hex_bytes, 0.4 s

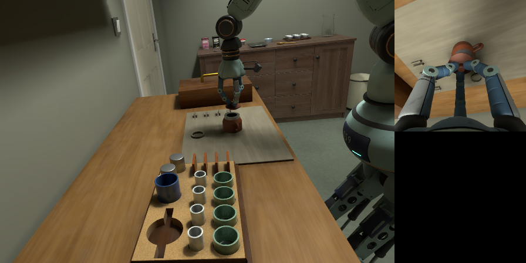R 95 318 937, 0 100 1, -73 0 -68, 10, tips 0 -12 147, 14 8 146, -11 6 147. Base. Camera 437, -4 41 91, 99 11 0

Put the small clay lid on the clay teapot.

7FF85D85B800800800FFF800800800800800800800800800800800800
